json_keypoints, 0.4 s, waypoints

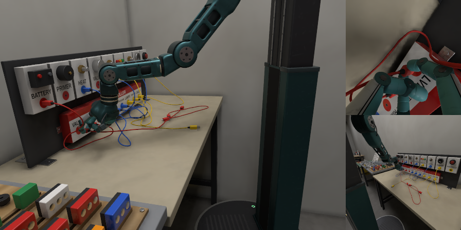R 652 123 61, 69 -20 -69, 66 -19 72, 23, tips 0 27 114, 14 8 151, -14 8 151. Base. Camera 312 963 372, 3 -95 -30, -100 -1 -5
{"arm": {"points": [568.9, 147.3, 143.6, 638.0, 127.1, 45.2, 666.3, 118.9, 76.1], "thumb": [0.0, 27.3, 113.8], "index": [13.6, 7.8, 150.8], "middle": [-13.8, 8.0, 151.1]}, "base": [0.0, 0.0, 0.000]}

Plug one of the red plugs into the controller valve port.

{"arm": {"points": [575.9, 145.0, 144.4, 650.0, 123.4, 51.4, 668.4, 118.1, 71.5], "thumb": [0.0, 27.2, 113.1], "index": [-4.9, -2.9, 138.5], "middle": [4.8, -2.8, 138.6]}, "base": [0.1, 0.0, 0.000]}
